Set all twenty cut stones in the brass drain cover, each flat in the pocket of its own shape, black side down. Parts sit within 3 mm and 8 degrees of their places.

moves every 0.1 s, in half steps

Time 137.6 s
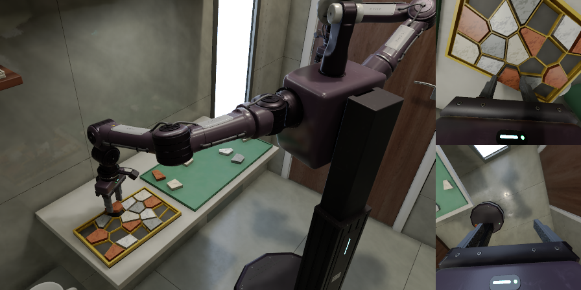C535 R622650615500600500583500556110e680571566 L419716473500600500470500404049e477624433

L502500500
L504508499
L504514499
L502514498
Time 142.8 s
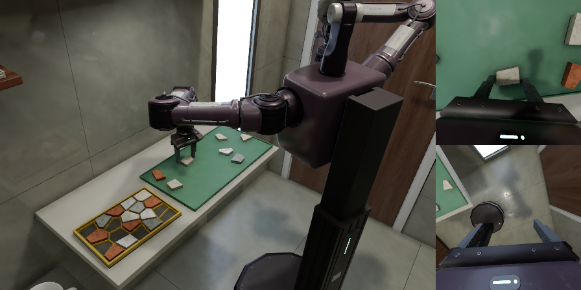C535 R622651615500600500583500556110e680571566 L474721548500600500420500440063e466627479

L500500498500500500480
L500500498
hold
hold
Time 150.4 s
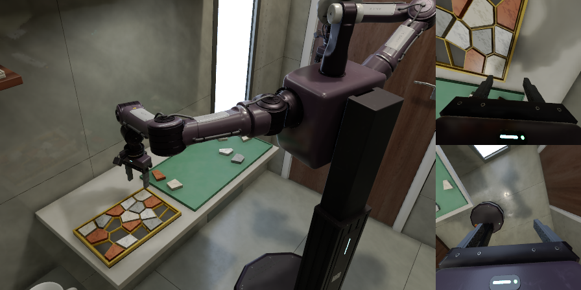C535 R622650615500600500583500556110e679571566 L436715503500600500418500558066e472623442

L562504586502560500500e481494547
L554508573500550500500e481496549
L546508561500542500500e484498546
L534506547500532500500e487498538
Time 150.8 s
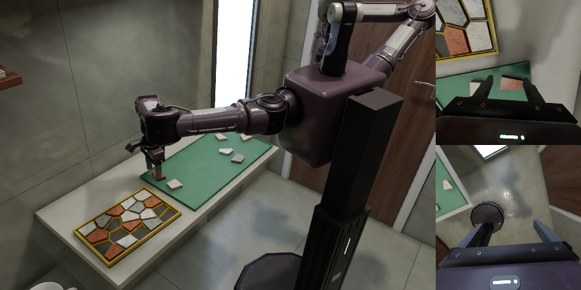C535 R622651615500600500583500556110e680571566 L447716519500600499444500583066e469622452

L523504531500522500500e491498529
L513502519502514498500
L507500507
L504500501500502500500
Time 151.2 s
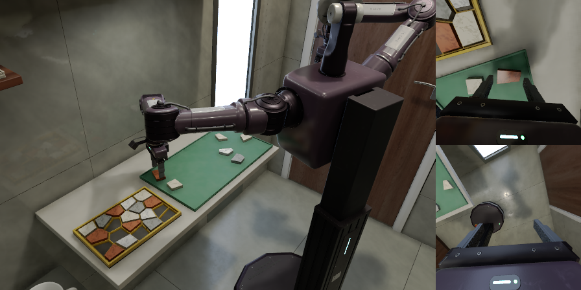C535 R622651615500600500583500556110e680571566 L449717522500600500452500588066e468622456

hold
L502498500
hold
hold
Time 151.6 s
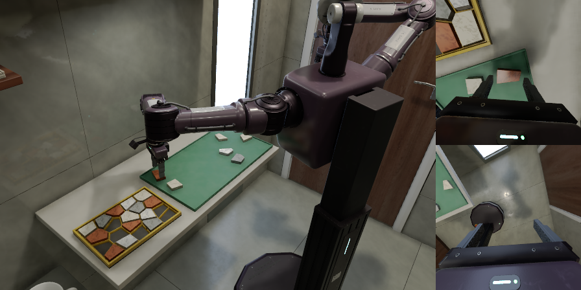C535 R622651615500600500583500556110e680571566 L449717523500600500452500588066e468622456

hold
L501498496
hold
L500500498
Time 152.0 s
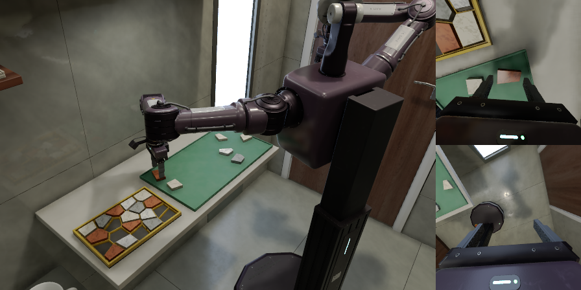C535 R622651615500600500583500556110e680571566 L449717522500600500452500588066e468622456

hold
hold
hold
L502508498
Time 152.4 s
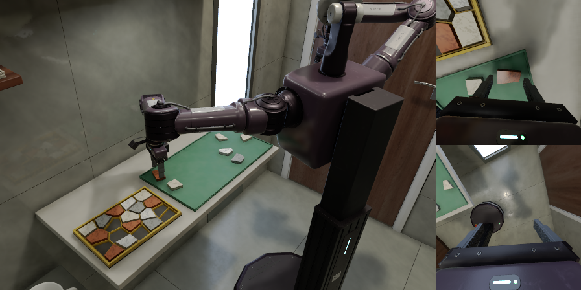C535 R622651615500600500583500556110e680571566 L449717523500600500452500588066e468622456

L500518500
L500518500
L502512498
L502504498
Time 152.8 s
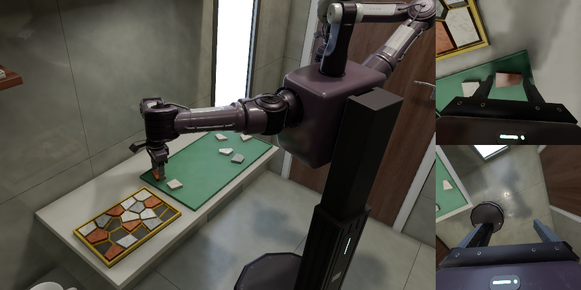C535 R622651615500600500583500556110e680571566 L449721523500600500452500588066e467623457

hold
L500498498500500500481
hold
hold
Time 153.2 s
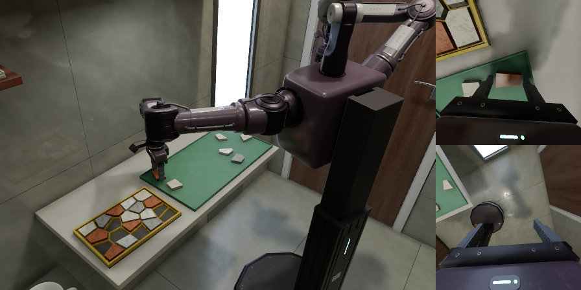C535 R622651615500600500583500556110e680571566 L449721523500600500452501588059e467623457

hold
hold
hold
hold
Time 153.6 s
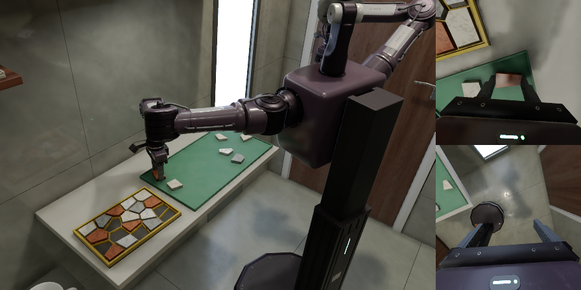C535 R622651615500600500583500556110e680571566 L449721523500600500452501588055e467623457

hold
L502484498
L502472498502498500500
L503468492502492500500
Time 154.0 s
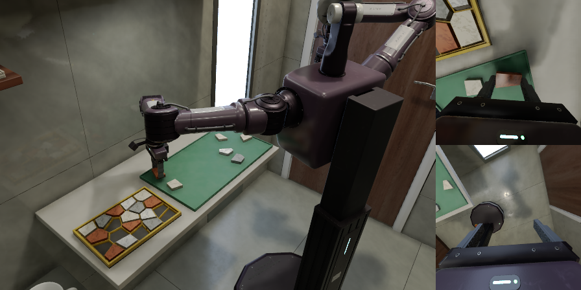C535 R622651615500600500583500556110e680571566 L449718522500600500451500587055e468623456

L507472483500482500500
L510476469500470500500
L514482458500458500500
L516488446500446500500
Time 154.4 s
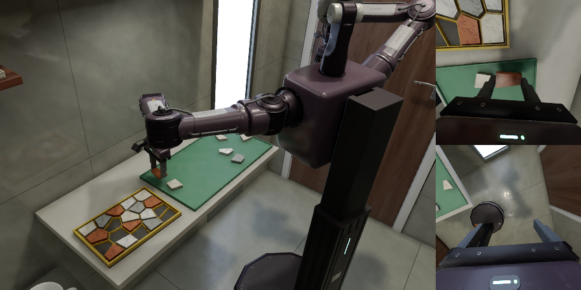C535 R622651615500600500583500556110e680571566 L451713515500600501430500571055e470623448

L519494438500436500500
L521496431498430500490
L521498429498426500500
L523498427500424500500
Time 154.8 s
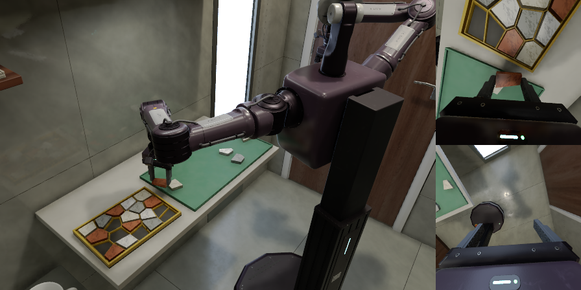C535 R622651615500600500583500556110e680571566 L455713500500600500403500524055e476624435

L524500425500424500500
L523500427500424500500
L523502429500426500500
L523504431500428500500e545490451
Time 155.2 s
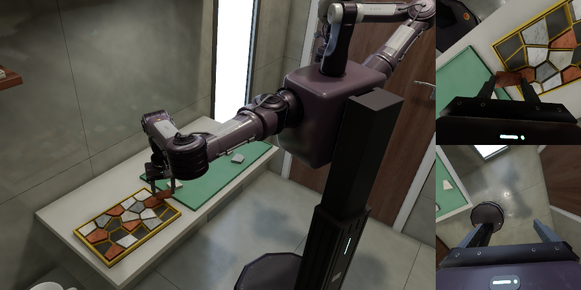C535 R622650615500600500583500556110e680571566 L460713484500600500405500468055e487624421

Re497498504 L520506434500432500500e544474461
L518508442500442500500e538470468
L515508452500452500500e533484475
L510506465500462500500e523494484
